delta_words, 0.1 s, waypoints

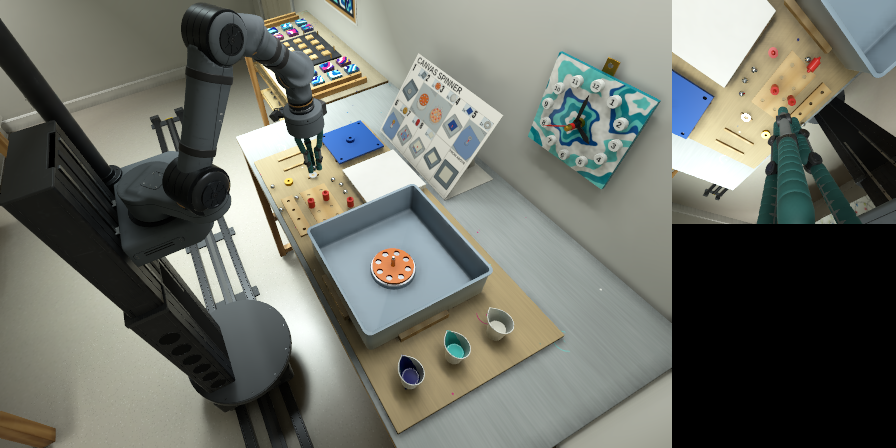R -131 741 831, 2 100 1, 34 0 -94, 15. Base. Camera 1737, -7 77 63, 100 9 0

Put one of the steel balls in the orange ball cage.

R right 17 away 9 tipaway 0 close 6 B500500500
